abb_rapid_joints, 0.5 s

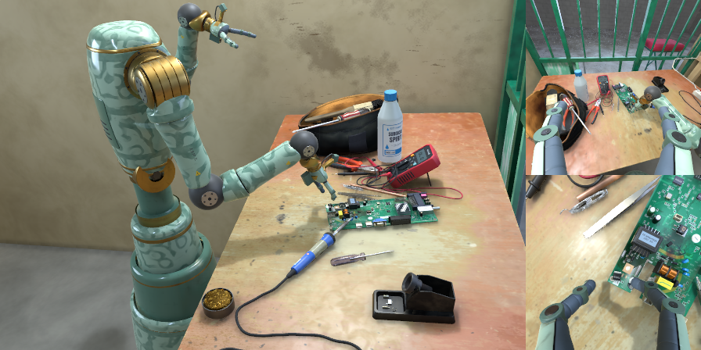R joints 6 6 17 107 10 -91 77, 367 -273 43, 34 -1 -94, -3 -100 0, 33, tips 0 -22 97, 0 22 97. L joints 47 27 -19 142 -116 83 -73, 338 13 396, 48 -80 -37, -85 -52 2, 83, tips 0 50 96, 0 -49 97. Torso joints 404. Camera -266 -1132 734, 40 76 -50, 85 -52 -11
T_ROB_R: MoveAbsJ [5.9,5.7,17.5,107.0,10.1,-91.2,76.5], vmax, fine, tool0;
T_ROB_R: g_MoveTo 33.4;
T_ROB_R: Set_thumb [0.0,-22.4,96.7];
T_ROB_R: Set_index [0.0,21.9,96.5];
T_ROB_L: MoveAbsJ [47.1,26.8,-19.0,141.8,-115.6,83.4,-73.0], vmax, fine, tool0;
T_ROB_L: g_MoveTo 83.2;
T_ROB_L: Set_thumb [0.0,49.7,96.4];
T_ROB_L: Set_index [0.0,-49.4,96.7];
Set_torso [404.2];

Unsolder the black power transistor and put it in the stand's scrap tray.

T_ROB_R: MoveAbsJ [5.7,5.7,17.6,105.9,10.2,-89.9,76.2], vmax, fine, tool0;
T_ROB_R: g_MoveTo 12.2;
T_ROB_R: Set_thumb [0.0,-10.4,96.7];
T_ROB_R: Set_index [0.0,9.9,96.5];
T_ROB_L: MoveAbsJ [47.1,26.8,-19.0,141.7,-115.6,83.3,-73.0], vmax, fine, tool0;
